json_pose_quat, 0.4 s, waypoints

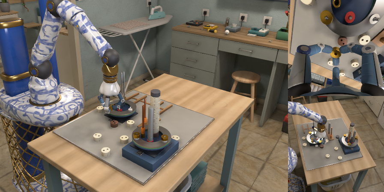R 450 69 919, -7 -1 -100, 100 1 -7, 20, tips 0 -18 132, 16 9 131, -16 9 132. Base. Camera 1227 -717 1538, -53 72 -45, 80 60 1
{"arm": {"position": [0.450, 0.069, 0.919], "rotation": [0.022, -0.704, -0.709, 0.027], "gripper": 0.020, "thumb": [0.000, -0.018, 0.132], "index": [0.016, 0.009, 0.131], "middle": [-0.016, 0.009, 0.132]}, "base": [0.000, 0.000, 0.000]}

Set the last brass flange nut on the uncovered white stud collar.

{"arm": {"position": [0.494, 0.144, 0.919], "rotation": [0.028, -0.885, -0.464, 0.022], "gripper": 0.006, "thumb": [0.000, -0.014, 0.130], "index": [0.011, 0.006, 0.128], "middle": [-0.010, 0.005, 0.128]}}
